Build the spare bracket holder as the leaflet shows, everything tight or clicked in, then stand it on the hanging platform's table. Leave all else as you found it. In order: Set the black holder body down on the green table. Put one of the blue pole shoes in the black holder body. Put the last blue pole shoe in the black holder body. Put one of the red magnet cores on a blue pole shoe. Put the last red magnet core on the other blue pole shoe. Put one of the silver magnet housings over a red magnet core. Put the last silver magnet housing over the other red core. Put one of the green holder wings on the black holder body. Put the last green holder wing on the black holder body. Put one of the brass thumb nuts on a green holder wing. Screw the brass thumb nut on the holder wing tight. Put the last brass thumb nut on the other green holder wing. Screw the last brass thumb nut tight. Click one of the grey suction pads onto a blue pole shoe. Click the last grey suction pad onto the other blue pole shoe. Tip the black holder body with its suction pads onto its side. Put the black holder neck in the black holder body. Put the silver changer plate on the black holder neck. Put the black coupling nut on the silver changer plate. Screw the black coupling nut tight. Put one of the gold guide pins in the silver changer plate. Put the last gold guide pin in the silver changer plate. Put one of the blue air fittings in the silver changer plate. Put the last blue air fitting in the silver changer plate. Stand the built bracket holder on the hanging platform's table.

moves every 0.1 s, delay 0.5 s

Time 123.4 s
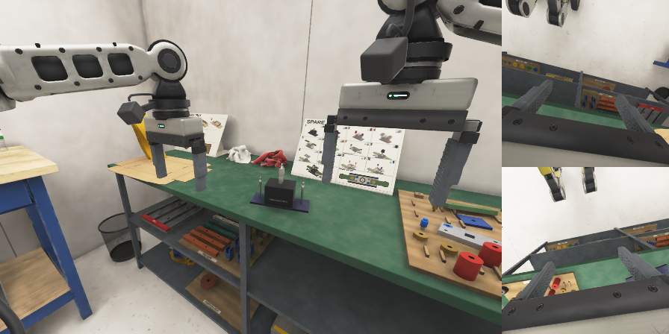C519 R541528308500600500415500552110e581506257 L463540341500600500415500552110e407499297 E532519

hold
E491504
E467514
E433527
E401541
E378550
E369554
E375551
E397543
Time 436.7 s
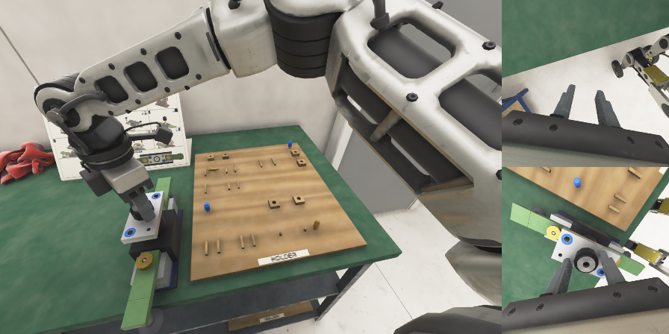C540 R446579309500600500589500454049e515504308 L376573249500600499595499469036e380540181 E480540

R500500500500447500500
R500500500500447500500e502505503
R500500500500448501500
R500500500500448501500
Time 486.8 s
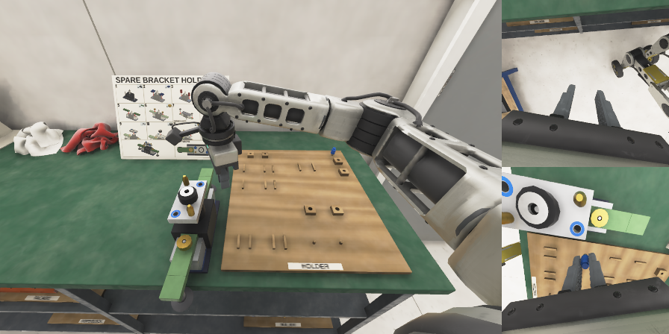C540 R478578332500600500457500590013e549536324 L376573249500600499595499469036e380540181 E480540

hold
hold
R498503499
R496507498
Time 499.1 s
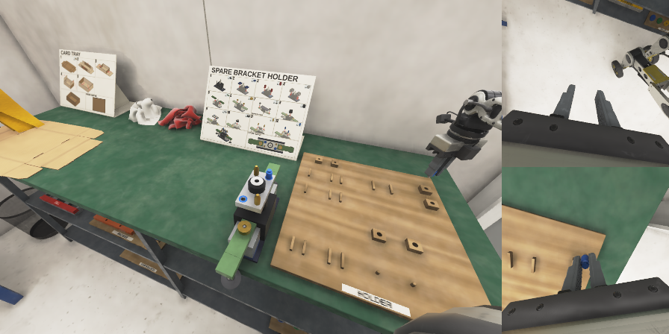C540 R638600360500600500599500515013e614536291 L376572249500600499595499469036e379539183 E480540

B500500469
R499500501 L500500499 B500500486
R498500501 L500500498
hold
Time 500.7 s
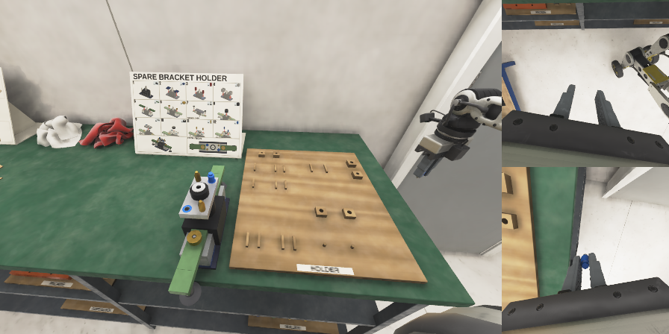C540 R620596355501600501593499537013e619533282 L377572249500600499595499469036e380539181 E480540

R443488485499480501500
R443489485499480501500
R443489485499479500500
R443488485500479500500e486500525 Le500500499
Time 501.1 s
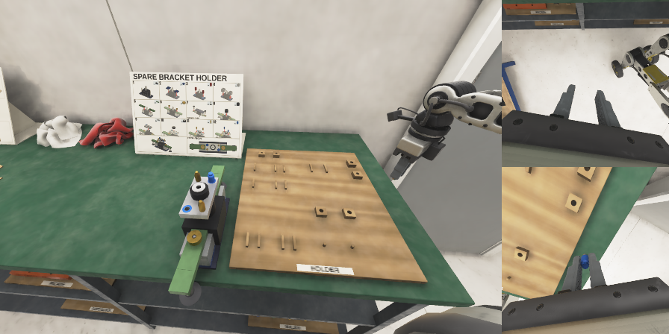C540 R595591348500600501577499564013e620532280 L377572249500600499595499469036e380539181 E480540

R444488485500480501500
R444488485499480501500
R444489484499480500500
R444488485500480500500
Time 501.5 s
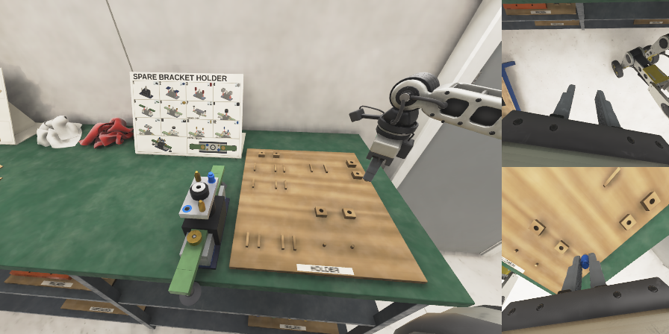C540 R567585340501600500550500587013e616534287 L377572249500600499595499469036e380539181 E480540

R444488485500480501500e463497534
R444488484500480501500e460495532
R444488484500480500500e454495531
R444489485500480500500e449494527
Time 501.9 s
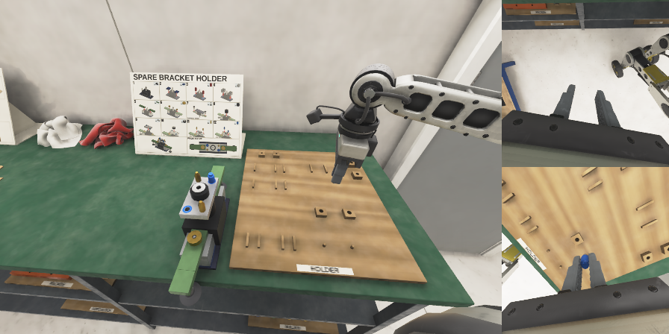C540 R545581334500600500525500597013e606534301 L377572249500600499595499469036e380539181 E480540

R444489485500480500500e447493523
R444488485500480501500e445493518
R444488484499480501500e445492513
R444488484500480501500e446481507
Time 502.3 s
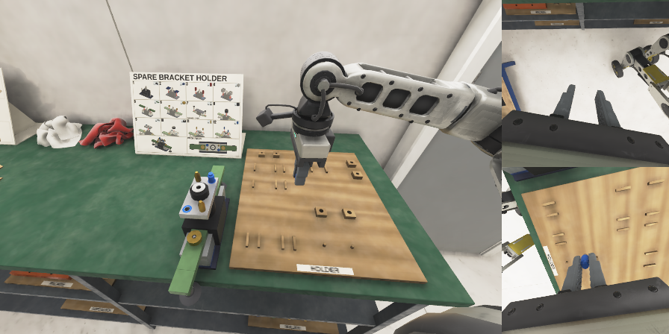C540 R517574326500600500490500600013e587532315 L377572249500600499595499469036e380539181 E480540

R445489485500480501500e448480502
R449491486500482500500
R462502490500486500500
R476513494500491501500
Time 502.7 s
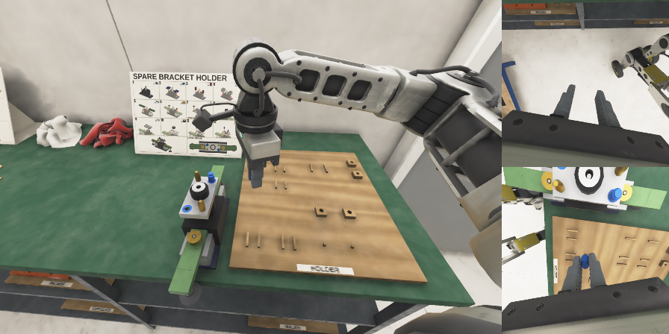C540 R492569319500600500460500592013e563529324 L377572249500600499595500469036e380539181 E480540

R489519497500496501500
R497519499
R500512500
hold
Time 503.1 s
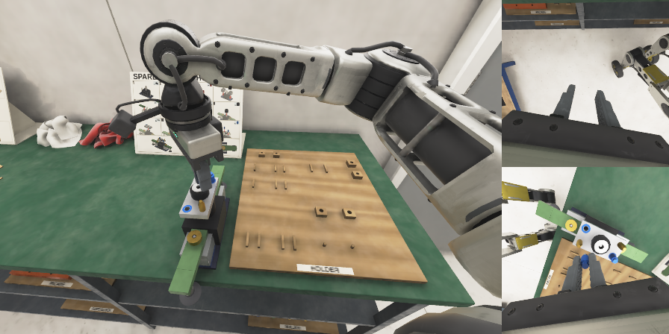C540 R472566313501600500439501579013e541523323 L377572249500600499595499469036e380539181 E480540

hold
hold
R498504499
R497507497
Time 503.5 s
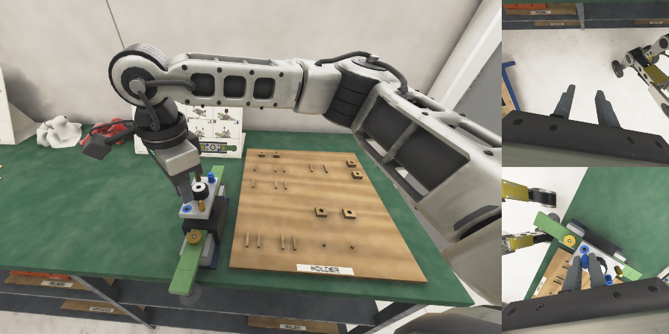C540 R468573311500600500434500575013e539527323 L377572249500600499595499469036e380539181 E480540

hold
R500501499
hold
hold
hold
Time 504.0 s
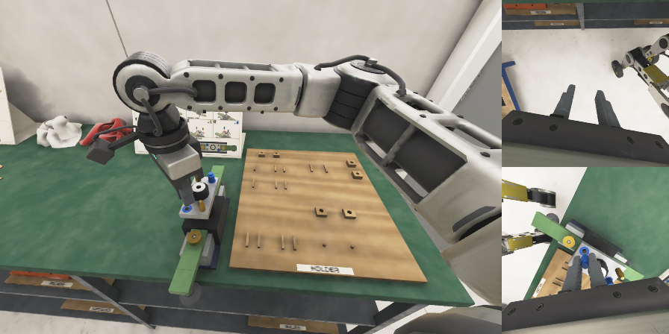C540 R467575311500600500434500575013e538528323 L377572249500600499595499469036e380539181 E480540

R500502500
R500505500
R500506500
R500505500
R500505500
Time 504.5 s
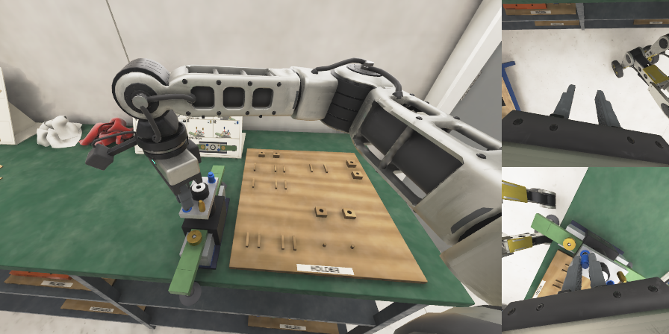C540 R467575311500600500434500575013e538528323 L377572249500600499595499469036e380539181 E480540

R500505500
R500505500
R500504500
R500503500
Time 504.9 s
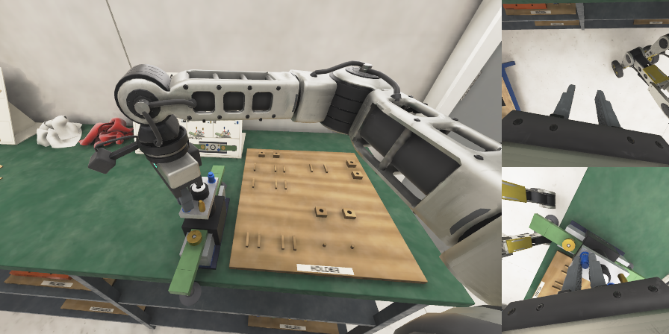C540 R467578311500600500434500575013e538529323 L377572249500600499595499469036e380539181 E480540

R500503500500500500500
hold
hold
R500500500
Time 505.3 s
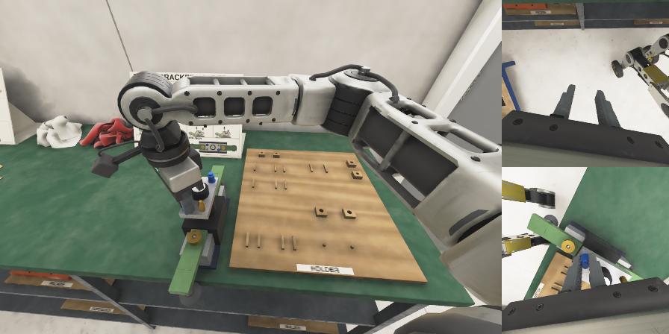C540 R467579311500600500434500575013e538530323 L377572249500600499595499469036e380539181 E480540

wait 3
R500500500500500500514
R500500500500500500509
hold
hold
R500497500
R500488500
R500479501500501503500
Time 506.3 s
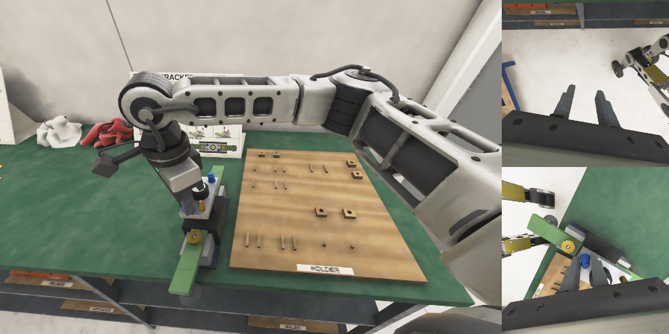C540 R467579311500600500434500575022e538530323 L377572249500600499595499469036e380539181 E480540

R502476502500504508500
R506479503500508516500
R509488505499512525500
R510496506498514530500
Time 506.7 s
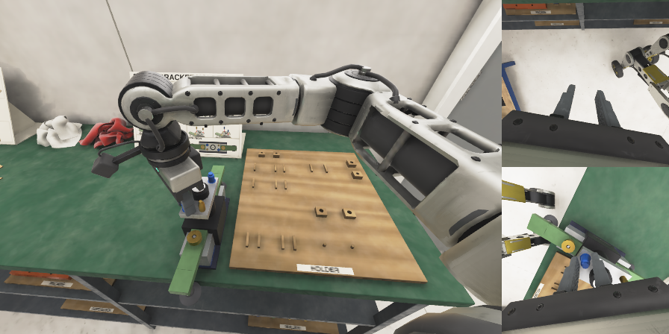C540 R467578311500600500434500576022e538529323 L377572249500600499595499469036e380539181 E480540

R511498507496515532500
R511497507494514533500
R511495507493513533500
R512494506491512533500
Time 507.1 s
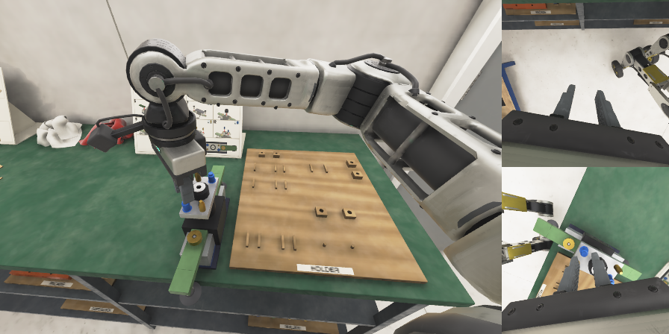C540 R469569312481598501442488581022e553529324 L377572249501600499595499469036e380539181 E480540

R513494506490510533500
R513494506490508531500
R511493505490506528500
R510493504490504526500
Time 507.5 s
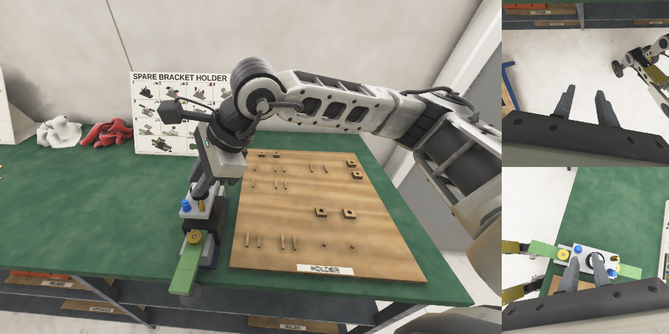C540 R474567315437578504472473592022e581542317 L377572249501600499595499469036e380539181 E480540

R510495504491503523500
R509498505493502518500
R507501504494501516500
R507502503494501515500e499541475
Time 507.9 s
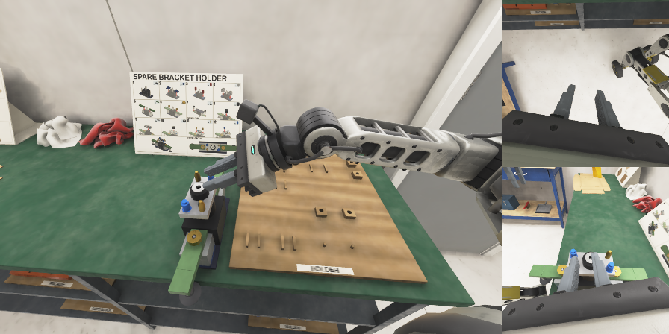C540 R480564317407537506499483599022e602549302 L376572249501600499595499469036e380539181 E480540

R506515502496501510500e497536476
R502531501e493532479
R500540500500500501500e491530481
R500542500e490527482
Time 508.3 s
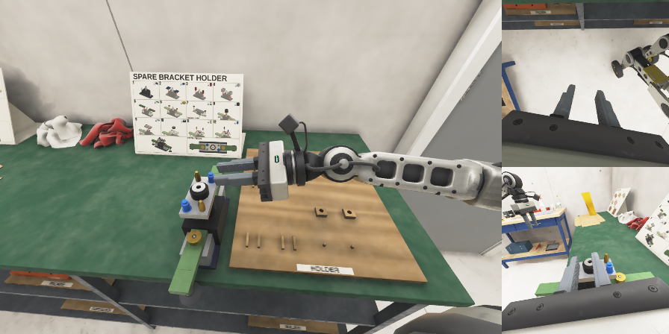C540 R484563319401512506505494600022e607559292 L377572249501600499595499469036e380539181 E480540

R500535500e491521485
R500526499e493515489
R500515499e496508495
R499505500e499502499
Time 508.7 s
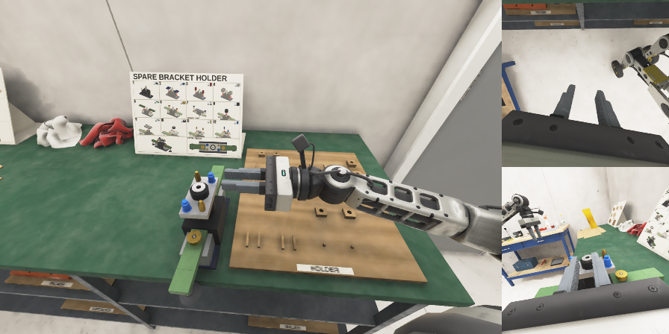C540 R486572320400500507507500600022e604574283 L377572249500600499595499469036e380539181 E480540

hold
R500500500
R500500500500500500540
R500500500500500500540
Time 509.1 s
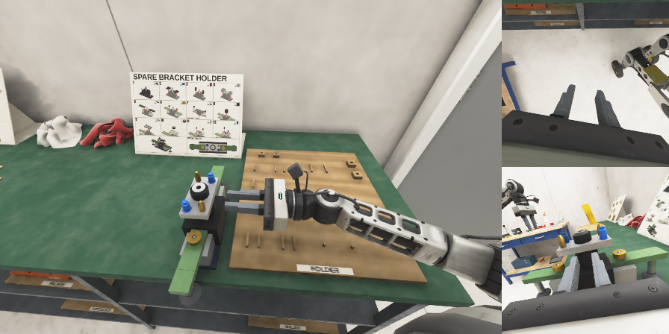C540 R486586320400500507507500600022e601581277 L377572249500600499595499469036e380539181 E480540

R500500500500500500540
R500500500500500500540
R500500500500500500540
R500500500500500500534
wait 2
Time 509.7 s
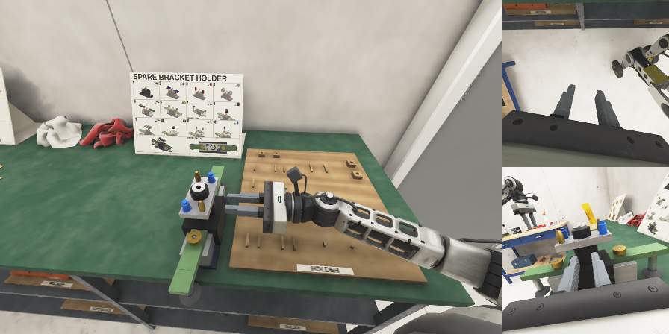C540 R486587320400500507507500600022e601581278 L377572249500600499595499469036e380539181 E480540

hold
R492500500
R483500501
R476500502
